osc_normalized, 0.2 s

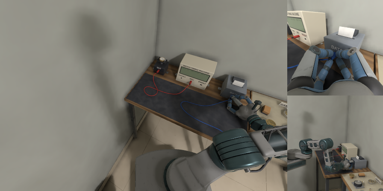R 488 -437 846, 98 7 -19, -8 -74 -67, 18, tips 0 -21 154, 16 0 156, 0 17 156, -23 0 156. Base. Camera 15 161 1515, 61 -2 -79, -3 -100 0

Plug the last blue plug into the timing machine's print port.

[-0.047, -0.016, 0.025, 0.000, 0.014, -0.007, 0.64, 0.000, -0.003, 0.007, 0.010, 0.000, 0.003, 0.000, 0.006, 0.003, -0.007, 0.000, 0.003, 0.000, 0.000, 0.000]
